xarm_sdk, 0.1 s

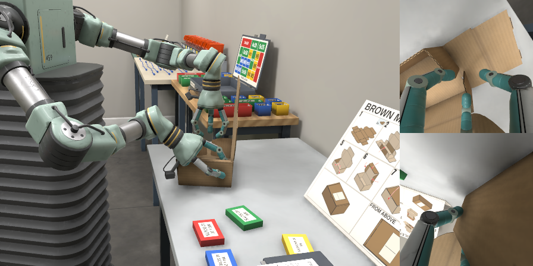R 609 -72 45, 80 12 -59, -8 99 8, 15, tips 0 -15 146, 13 8 147, -13 9 146. L 546 167 83, -1 -1 -100, -8 100 -1, 48, tips 0 33 144, 26 -15 144, -29 -16 144. Base. Camera 703 -1127 478, -14 95 -29, 99 15 2
right.set_servo_cartesian([608.8, -72.0, 44.9, 171.9, 53.5, 178.2])
right.set_gripper_position(87)
right.move_thumb(0.0, -15.0, 146.4)
right.move_index(12.8, 8.1, 146.6)
right.move_middle(-12.7, 9.2, 146.5)
left.set_servo_cartesian([545.6, 166.9, 83.2, -179.5, -0.5, -175.3])
left.set_gripper_position(290)
left.move_thumb(0.0, 33.4, 144.5)
left.move_index(26.4, -15.2, 144.0)
left.move_middle(-28.6, -16.3, 143.9)
base.move(0.0, 0.0, 0.0)

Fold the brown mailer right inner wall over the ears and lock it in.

right.set_servo_cartesian([608.9, -72.8, 44.4, 171.7, 53.6, 178.3])
right.set_gripper_position(80)
right.move_thumb(0.0, -14.9, 145.2)
right.move_index(12.4, 6.8, 146.4)
right.move_middle(-13.3, 7.1, 146.2)
left.set_servo_cartesian([544.4, 166.3, 80.5, -179.8, -1.3, -175.5])
left.set_gripper_position(418)
left.move_thumb(0.0, 43.1, 146.8)
left.move_index(38.1, -21.9, 147.3)
left.move_middle(-37.5, -21.9, 147.3)
